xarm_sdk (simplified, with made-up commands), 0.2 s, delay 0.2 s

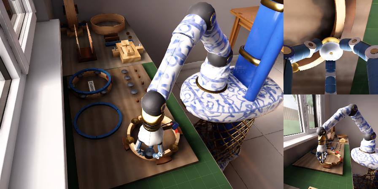R 493 281 70, 0 1 -100, 48 87 1, 32, tips 0 -24 147, 21 12 147, -21 12 147. Base. Camera 667 697 758, -23 -71 -67, -95 30 1
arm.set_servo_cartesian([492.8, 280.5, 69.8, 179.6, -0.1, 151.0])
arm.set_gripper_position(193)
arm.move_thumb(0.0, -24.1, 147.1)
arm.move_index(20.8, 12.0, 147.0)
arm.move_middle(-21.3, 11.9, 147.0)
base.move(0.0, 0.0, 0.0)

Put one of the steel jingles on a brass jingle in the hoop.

arm.set_servo_cartesian([493.9, 280.3, 67.4, 179.6, -0.1, 151.1])
arm.set_gripper_position(105)
arm.move_thumb(0.0, -19.3, 145.5)
arm.move_index(16.3, 9.2, 145.2)
arm.move_middle(-16.8, 8.3, 145.0)
base.move(0.0, 0.1, 0.0)
